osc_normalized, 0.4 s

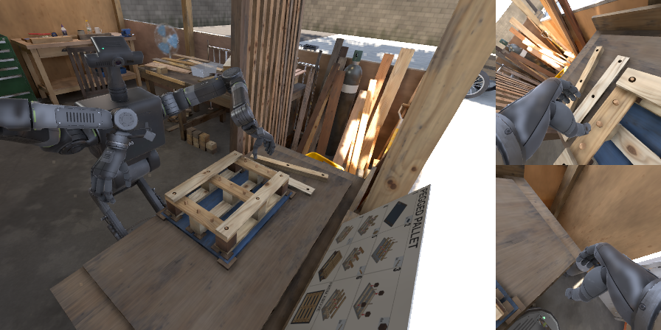R 346 -225 211, 0 0 -100, 37 -93 0, 62, tips 15 8 125, 21 85 126, 4 85 126, -12 85 122, -27 88 109. L 525 317 164, 0 0 -100, -37 -93 0, 61, tips 15 -9 124, 21 -85 125, 4 -84 126, -13 -85 122, -27 -87 109. Base. Camera 980 -443 726, -47 67 -58, 80 60 5

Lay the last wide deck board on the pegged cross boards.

[0.002, 0.002, 0.000, 0.000, 0.000, 0.000, -0.30, 0.000, 0.000, 0.000, 0.000, 0.000, 0.000, 0.000, 0.000, 0.000, 0.000, 0.000, 0.000, 0.000, 0.000, 0.000, 0.160, 0.279, -0.222, 0.006, 0.005, 0.386, -0.27, 0.000, 0.000, 0.000, 0.000, 0.000, 0.000, 0.000, 0.000, 0.000, 0.000, 0.000, 0.000, 0.000, 0.000, 0.000, 0.000, 0.000, 0.000]
